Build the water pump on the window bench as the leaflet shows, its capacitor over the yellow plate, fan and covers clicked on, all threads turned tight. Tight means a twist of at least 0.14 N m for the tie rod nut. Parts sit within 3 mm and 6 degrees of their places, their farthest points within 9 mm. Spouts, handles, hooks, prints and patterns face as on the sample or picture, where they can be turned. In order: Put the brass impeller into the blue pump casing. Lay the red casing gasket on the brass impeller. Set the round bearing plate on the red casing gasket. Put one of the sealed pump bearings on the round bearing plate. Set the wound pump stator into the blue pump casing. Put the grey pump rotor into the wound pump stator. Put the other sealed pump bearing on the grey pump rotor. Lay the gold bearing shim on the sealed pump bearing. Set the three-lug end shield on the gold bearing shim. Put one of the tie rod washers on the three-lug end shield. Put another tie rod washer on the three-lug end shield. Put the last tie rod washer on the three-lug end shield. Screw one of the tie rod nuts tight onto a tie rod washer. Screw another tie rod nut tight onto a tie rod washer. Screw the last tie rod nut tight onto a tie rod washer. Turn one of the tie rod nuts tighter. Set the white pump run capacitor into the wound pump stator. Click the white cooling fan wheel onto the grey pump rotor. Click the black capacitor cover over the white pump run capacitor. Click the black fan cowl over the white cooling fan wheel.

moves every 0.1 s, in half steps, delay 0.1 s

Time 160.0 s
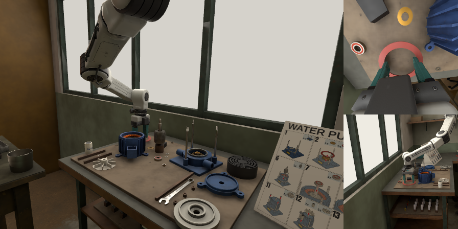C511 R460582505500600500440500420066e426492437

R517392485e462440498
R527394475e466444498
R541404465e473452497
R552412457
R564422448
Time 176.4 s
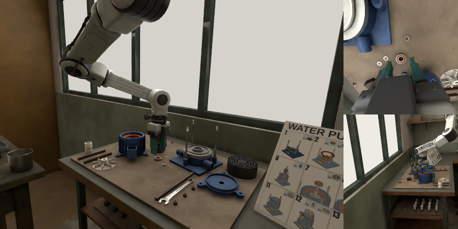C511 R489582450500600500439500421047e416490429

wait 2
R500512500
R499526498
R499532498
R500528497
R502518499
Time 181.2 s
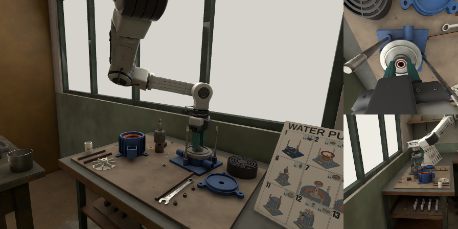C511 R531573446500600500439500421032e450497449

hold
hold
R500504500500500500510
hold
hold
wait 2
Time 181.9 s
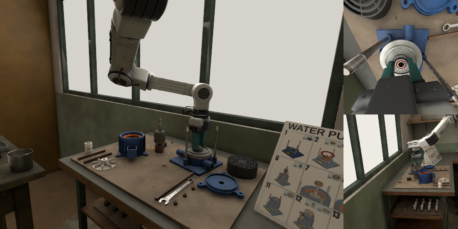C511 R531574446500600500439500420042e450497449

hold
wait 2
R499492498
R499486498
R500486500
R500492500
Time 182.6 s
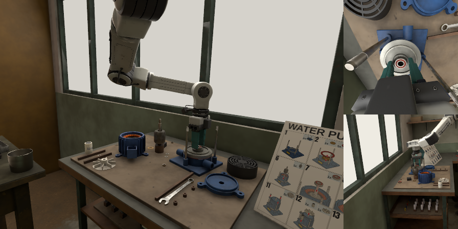C511 R531572446500600500439500420042e450496449

R500496500
hold
hold
hold
R500500500500500500470
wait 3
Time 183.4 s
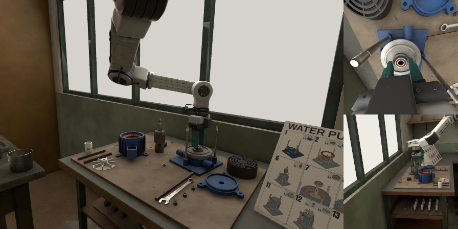C511 R531571446500600500439500421034e450496450

hold
hold
hold
hold
R500504500
R500514500
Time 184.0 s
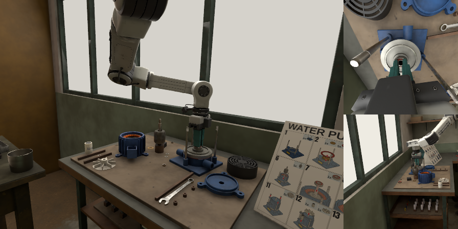C511 R531571446500600500439500420012e450496449

R500520500
R499526498
R499532498
R500526500
R500528500
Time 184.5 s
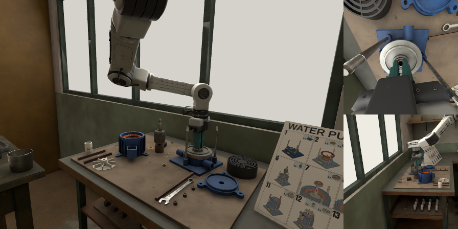C511 R531574446500600500439500420012e450497449

hold
hold
R499510498500500500540
R497488500
R492450503
R483414507
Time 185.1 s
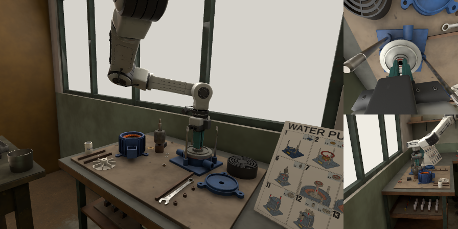C511 R531569446500600500439500420012e449495450

R466406515500502500500
R451412521e448438503
R436426527500504500500
R424440531
R414454535
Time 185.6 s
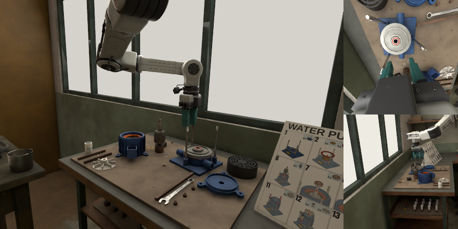C511 R516548452500600500438500422052e434480449

R410464539498502501500
R406478541498504501500
R405488543500504500500
R405498540
R404508541500502500500
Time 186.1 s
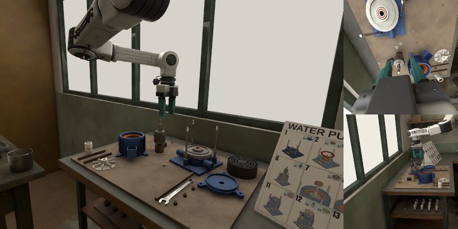C511 R491542463500600500436500423052e414472435

R405520540500504500500e456490450
R410532539e462492456
R417548536501502502500e474510462
R426558532501504502500e485522469
R448564521e495530479
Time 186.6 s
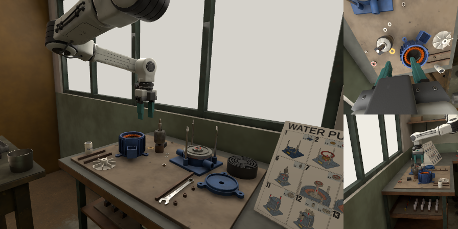C511 R468553473500600500433500425052e405473424

R469560512e503530490
R488542507e506522498
R496522501
R500508500
hold
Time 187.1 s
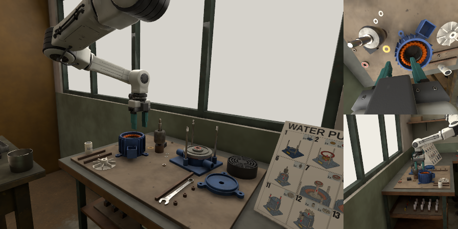C511 R464562475500600500433500426052e406478422

hold
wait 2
R500516500
R500534500
R500550500
R500556500
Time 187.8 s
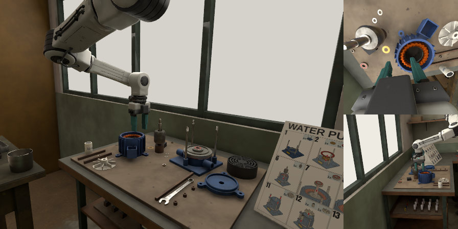C511 R464567475500600500433500426052e407482422

R500558500
R500556500
R500548500
R502534499
R500520500
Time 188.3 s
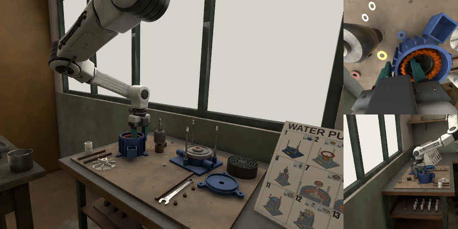C511 R464582475500600500433500426052e411489422

R500510500
R500504500
hold
hold
R500500500500498500460
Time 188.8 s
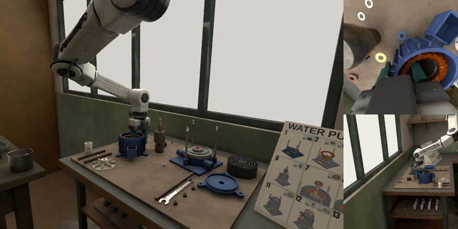C511 R464584475500600500433500426052e411490422

R500500500500498500460
R500498500500500500460
hold
R499500498500500500460
R500500497500500500460
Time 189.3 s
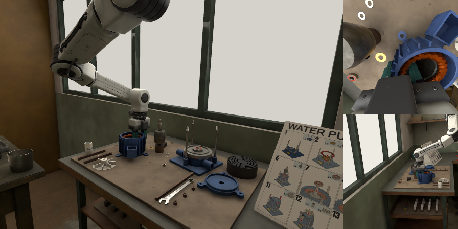C511 R464584475500600500433500425039e411490422

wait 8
R500490497500498500500
R500476497500496500500
R502454499500490500500
R503430498497484500500e486460508
R509400496495478504500e487452512
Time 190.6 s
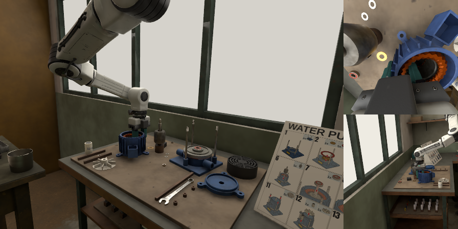C511 R464579475501600502437502422039e408487421

R517386493495470504500e491454514
R528384484496462501500e495456516
R537390480496454501500e496458518
R548394475496448501500e507466527
R556402471497446502500e514474532
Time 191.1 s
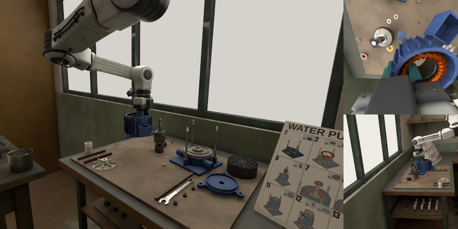C511 R471552472501600502468502405039e406477423

R562414469496444501500e519482536
R564424468494444499500e527488540
R565434467494444499500e534498542
R568444465494444499500e536498546
R568454465494442499500e541504546
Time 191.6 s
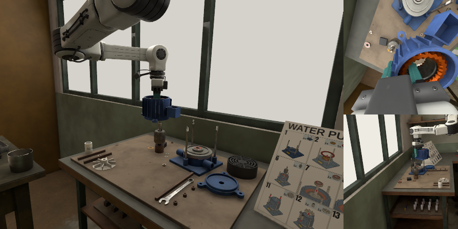C511 R488534464500600502521502402038e413476432

R567460466494442499500e546510546
R567468466495444496500e548514542
R566474464495444496500e547510540
R564480465495444496500e546490543
R561488468495444496500e548494539
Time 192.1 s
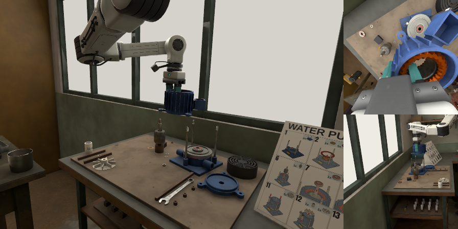C511 R506527455498600502569502428038e427477445

R553496474496448495500e542510526
R545502477498452494500e536524516
R536508481498458494500e528528507
R529512486496464495500e518530501
R518512491498470494500e508526494
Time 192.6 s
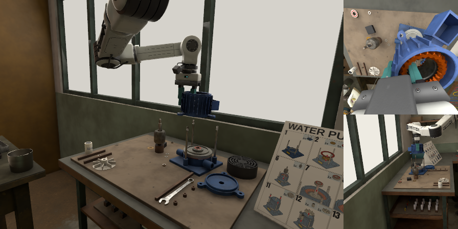C511 R518531449498600501594503465038e438482450

R514512492498476494500e501524492
R508508494498484494500e496518491
R503502498498490494500e493512490
R500496500
hold
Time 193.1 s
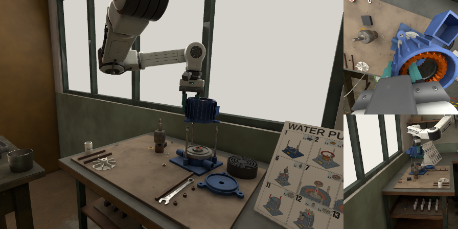C511 R520536448497600500598503482038e439487449

R502488499500500493500
hold
R502488499500500490500
hold
hold
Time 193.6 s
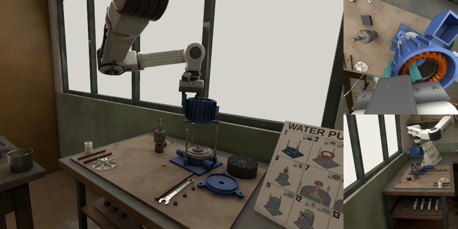C511 R520536448500600500598500482038e438487448

hold
hold
hold
R502486499
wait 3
R502498499498498491500e498502494
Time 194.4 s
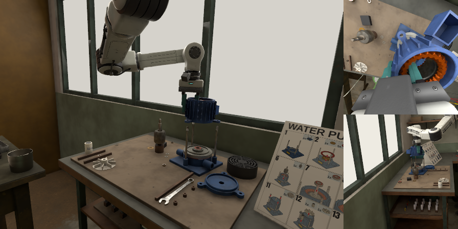C511 R520536448500600500598500482038e438487448

R503508498
R502512499
R502508499497500492500
R499502498
R500496500
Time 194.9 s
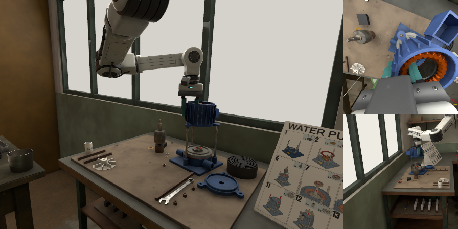C511 R520541448501600499599498483038e437490447

R502490499501500494500
hold
hold
hold
R502498499
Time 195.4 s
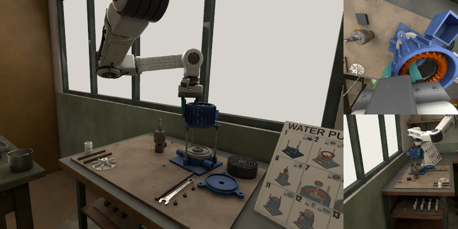C511 R520541448501600499599499483038e437490447

R502508499
R502514499
R500514500
R500524500
R502536499e499516486
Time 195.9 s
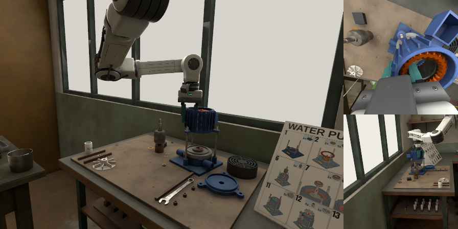C511 R520548448501600499599499483038e437494444

R500546497e501518484
R502548499e500522480
R500548500e499524478
R502546499e501522482
R500534497e501516484
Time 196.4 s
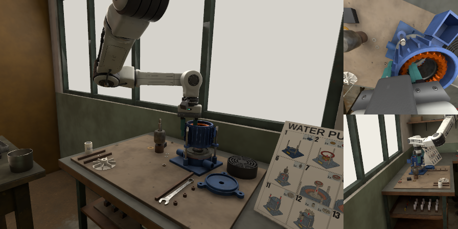C511 R520565448501600499599499483038e438500441

R500518497e501510487
R500502500e500504490
R500494500e500502493
R500490500
hold
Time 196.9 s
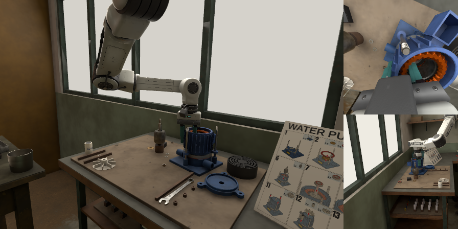C511 R520569448502600499599498483039e437501440

hold
hold
R502498499500500500512
hold
hold
hold
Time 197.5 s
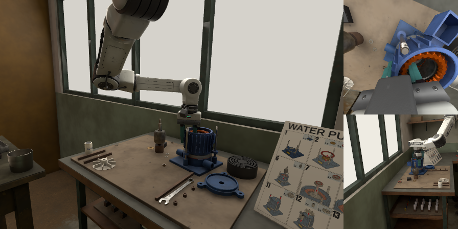C511 R520569448502600499599498483040e438501440

hold
hold
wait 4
R497500500
hold
hold
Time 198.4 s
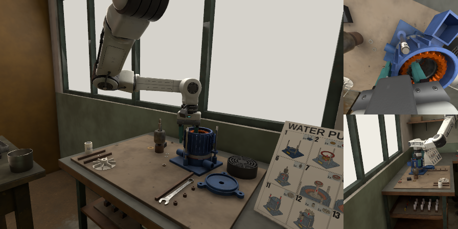C511 R520569448502600499599498483051e437501439

hold
R500482500
R500460500
R500436500
R498418501
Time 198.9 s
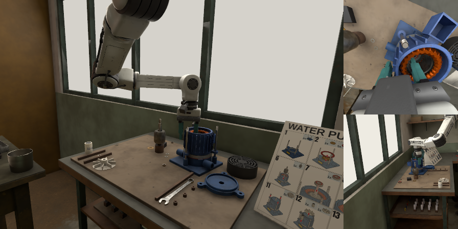C511 R520561448502600499599498483051e437498441

R487418509500502500500
R474428522501506502500
R454442539500508503500
R438454551498508501500e447450489
R425468560500508500500e442454478
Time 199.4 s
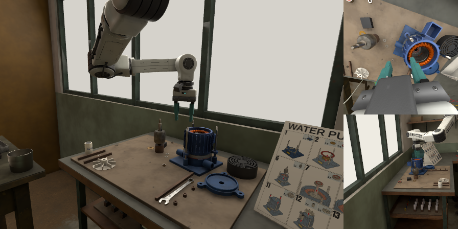C511 R511544455501600499598499478051e429487442

R423478564500508500500e445462473
R422490562501508502500e452472471
R425502560501510502500e460478472
R439516549500508500500e473492477
R457526536501506502500
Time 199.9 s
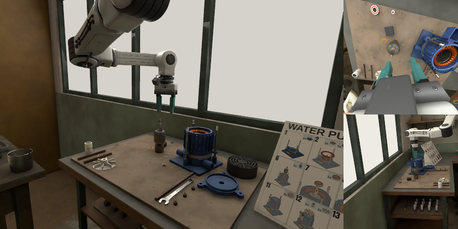C511 R491542471501600499596499471051e417480435

R477524519501504502500
R492516506
hold
hold
hold
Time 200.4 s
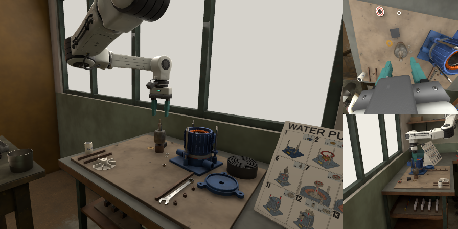C511 R488546474500600500595500469051e416482434

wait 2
R500518500
R500536500
R502550499
R500554500
R500552500
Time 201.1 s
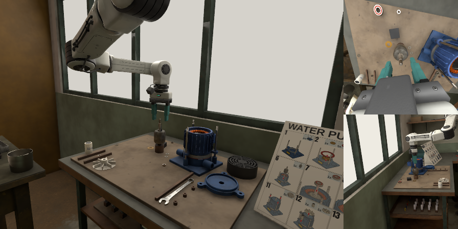C511 R489554474500600500595500469051e418487432

R500540500
R499524498e502506499
R499512498
hold
hold
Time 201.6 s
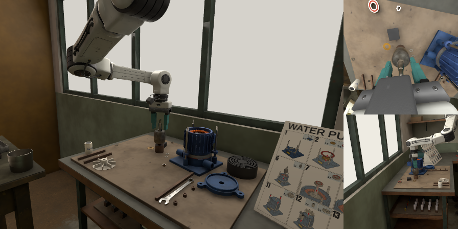C511 R488562474500600500595500469051e419490432

hold
R500498500500500500460
R500500500500500500460
R500500500500500500460
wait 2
R500498500500500500460
hold
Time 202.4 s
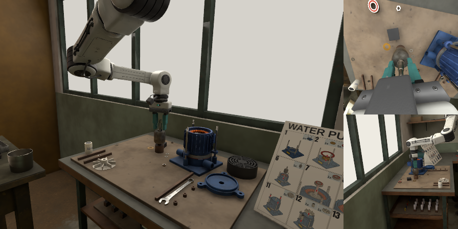C511 R488562474500600500595500469027e419489432

hold
hold
hold
R500488500
R500468500
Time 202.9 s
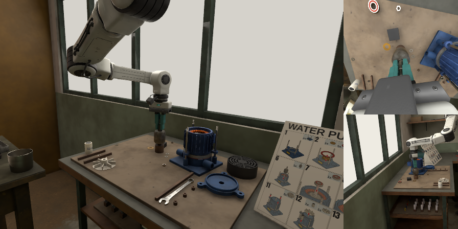C511 R488562474500600500595500469013e419489432

R503436498
R508402494
R522392486e497450522
R541396475e511454532
R557408463e523464538
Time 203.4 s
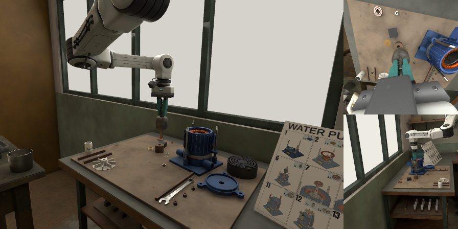C511 R493540471500600500595500469013e418479437

R565418457e534470542
R573430451e544474547
R581438448e558478552
R586454445e571490552
R589472442e582498551
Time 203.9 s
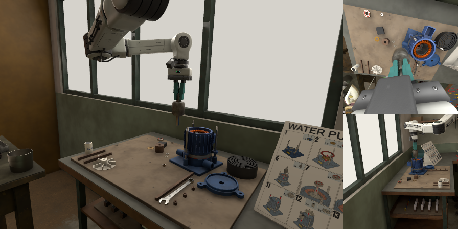C511 R513523457500600500595500469013e432474450

R586502445e584510543
R577538449e576528529
R556564461e555542511
R532572479e530544498
R513560491e510534493
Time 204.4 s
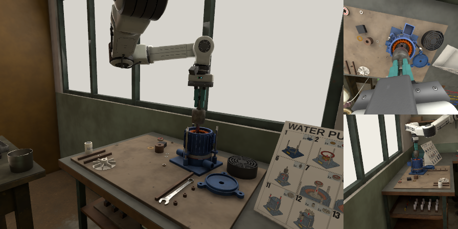C511 R531534446500600500595500469013e449482456

R502536496e501518494
R500514500e499506498
hold
hold
hold
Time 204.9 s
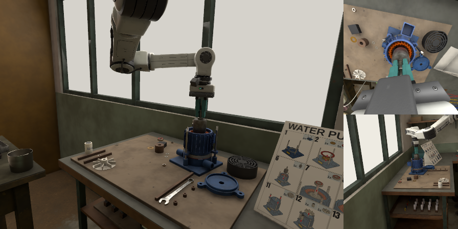C511 R531540446500600500595500469013e449484455

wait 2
R500506500
R498518501
R498524501
R499520498
R499520498
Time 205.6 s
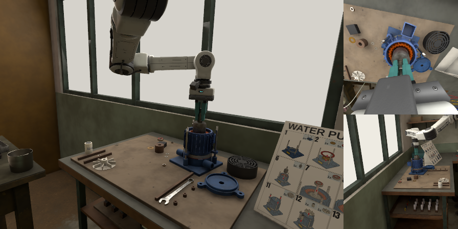C511 R531545446500600500595500469013e449487453

R499520498
R500520500
R500520500
R500524500
R500528500
